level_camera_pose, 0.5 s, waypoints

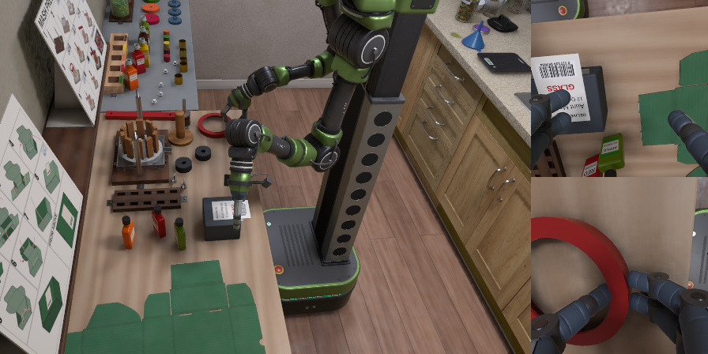R -33 1151 1485, -24 97 -4, 96 24 16, 11, tips 0 -14 145, 12 14 146, -12 14 146. L 10 993 884, 0 100 0, -2 0 -100, 90, tips 0 54 146, 12 -53 147, -12 -52 146. Base. Camera 1170, 6 69 72, 100 -9 0
R492788621476597496596524516011t500500500i500500500m500500500 L503748471500600500498500400090t500500500i500500500m500500500 B500500500

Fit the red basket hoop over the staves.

R492785621476597496596524516000t500525487i500480491m500478490 Lm500499500
